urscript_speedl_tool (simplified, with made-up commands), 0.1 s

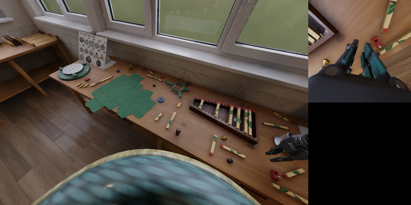R 582 567 150, 0 100 -1, 4 -1 -100, 19. Base. Head 15 49. Camera 1393, 0 76 65, 100 0 0

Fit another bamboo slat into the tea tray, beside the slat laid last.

speedl(in_tool([0.077, 0.215, -0.001, -0.02, -0.01, 0.87]), a=5)
rq_move(212)
set_base([0.000, 0.000, 0.00])
set_head([0.00, 0.00])
